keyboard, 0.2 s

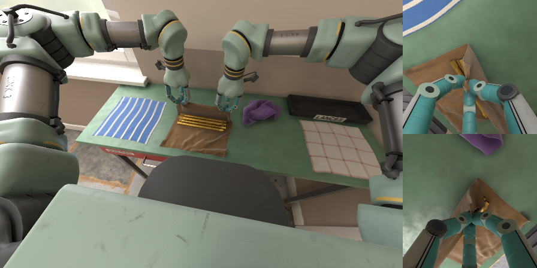R 101 394 392, 1 100 4, -16 4 -99, 1, tips 0 -5 148, 6 7 147, -10 5 148. L -84 384 428, 0 100 3, 16 -3 99, 4, tips 0 4 144, 12 -8 148, -11 -7 148. Base. Head 10 56. Camera 1245, 0 83 56, 100 0 0

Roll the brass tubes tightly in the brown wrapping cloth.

R> a1 f3 s6 i1 z46 L> a2 f4 s7 i1 x4
